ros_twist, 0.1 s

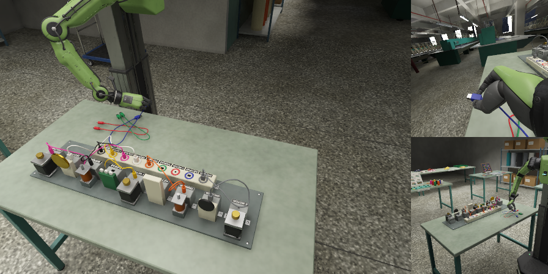R 159 -301 109, 21 70 -68, 98 -15 15, 4, tips 16 34 124, 16 61 124, 7 45 63, -10 43 56. Base. Camera 763 -1202 796, -24 71 -66, 95 31 -1

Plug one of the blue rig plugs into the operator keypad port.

twist: {linear: {x: 0.016, y: 0.017, z: 0.016}, angular: {x: 0.02, y: -0.12, z: 0.12}}
gripper: {position: 0.000}
thumb: {thumb_x: 0.000, thumb_y: 0.000, thumb_z: 0.000}
index: {index_x: 0.000, index_y: 0.000, index_z: 0.000}
middle: {middle_x: 0.000, middle_y: 0.000, middle_z: 0.000}
ring: {ring_x: 0.000, ring_y: 0.000, ring_z: 0.000}
cmd_vel: {linear: {x: 0.000, y: 0.000}, angular: {z: 0.00}}
